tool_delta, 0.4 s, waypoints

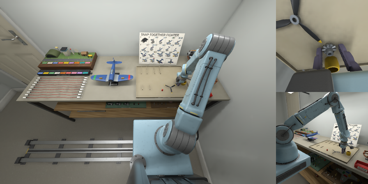R 382 702 522, 0 100 -1, -1 1 100, 40. Base. Camera 722, 0 85 53, 100 0 0

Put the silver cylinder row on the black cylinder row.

R500500500500500500460 B500500500
